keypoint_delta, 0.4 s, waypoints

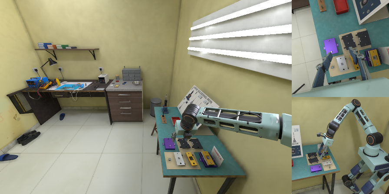R 215 535 477, 5 93 36, 100 -6 1, 68. Base. Camera 1452, 0 45 89, 100 0 0

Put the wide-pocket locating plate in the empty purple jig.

R658545522487491512488500512 B500500500
